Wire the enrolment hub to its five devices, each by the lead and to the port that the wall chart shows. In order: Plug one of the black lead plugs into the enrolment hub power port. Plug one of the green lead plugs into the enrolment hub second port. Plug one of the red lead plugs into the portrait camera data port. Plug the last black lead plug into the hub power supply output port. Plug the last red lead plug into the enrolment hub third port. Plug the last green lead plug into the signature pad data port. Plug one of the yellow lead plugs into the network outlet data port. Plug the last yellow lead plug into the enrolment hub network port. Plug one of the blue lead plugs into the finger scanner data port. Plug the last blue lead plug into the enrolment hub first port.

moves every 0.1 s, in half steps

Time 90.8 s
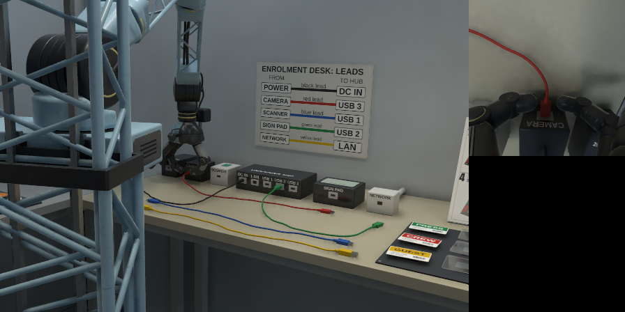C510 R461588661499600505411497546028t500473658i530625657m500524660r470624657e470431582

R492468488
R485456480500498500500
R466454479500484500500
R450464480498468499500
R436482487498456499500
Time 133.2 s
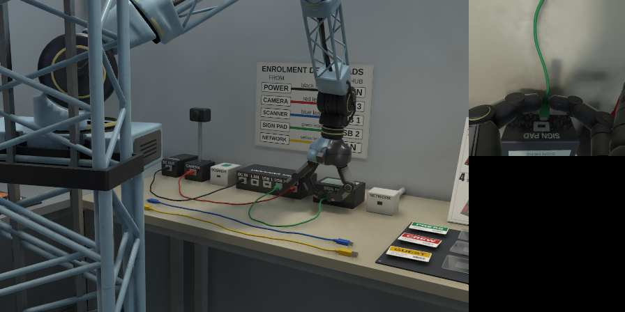C510 R565588593495600507412492546008t500481657i530618663m500513660r470622660e529432522

R500500500
R502500501
R504500506498498499500
R509498510496498498500
R510498513
R510500513
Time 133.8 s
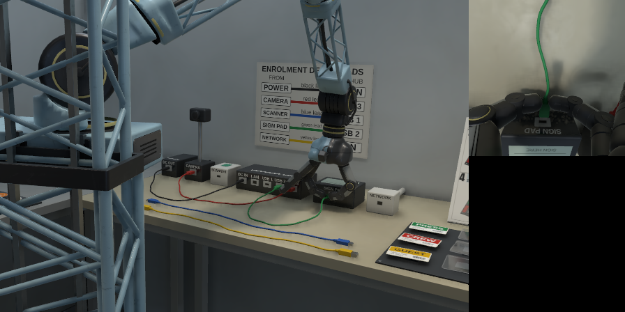C510 R567588595495600506411493545008t500481657i530618663m500513660r470622660e529433524

R507502509
R505504509
R505504509
R504504506
R504500506501500498500
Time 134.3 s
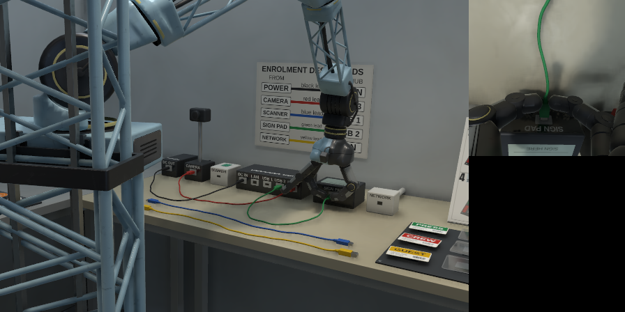C510 R568589597495600505411493545008t500481657i530618663m500513660r470622660e530435526

R503498508
R505498509
R506498511
R506498511
R508496512
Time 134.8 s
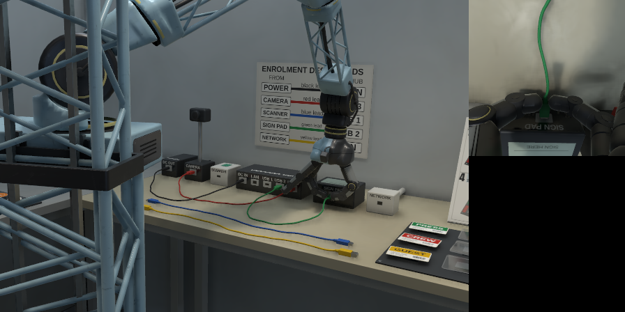C510 R568589597496600505411494546008t500481657i530618663m500513660r470622660e530436526

R509498515
R508498517
R509498515
R508498517i500505496r500506495
Rr500506494
